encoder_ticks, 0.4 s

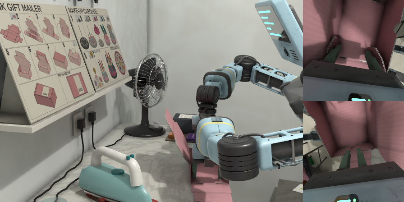R joints 144 35 -112 109 103 -71 -30, 491 -139 70, 0 7 -100, 99 15 1, 20. L joints 117 34 -90 113 83 -65 -2, 471 30 26, 6 -41 -91, -99 -14 -1, 75. Torso joints 280. Base. Camera 388 1389 558, 20 -96 -20, -98 -21 1
3691,2450,769,3291,3224,1237,1710,20,3380,2431,1027,3338,2993,1312,2023,75,280,0,0,2048

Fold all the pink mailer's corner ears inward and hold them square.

3675,2447,759,3287,3213,1248,1712,24,3380,2427,1028,3335,2994,1311,2023,99,279,0,0,2048
